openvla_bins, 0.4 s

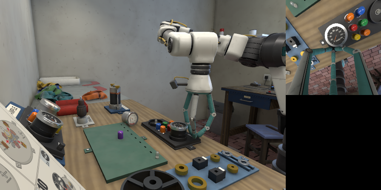R 178 132 582, -1 98 20, 50 -17 85, 9, tips 0 -11 199, 10 6 199, -9 5 199. Camera 1126, 1 -98 -20

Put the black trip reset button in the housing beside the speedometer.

128 130 128 128 128 128 0 128 128 128 128 128 128 128 128 128
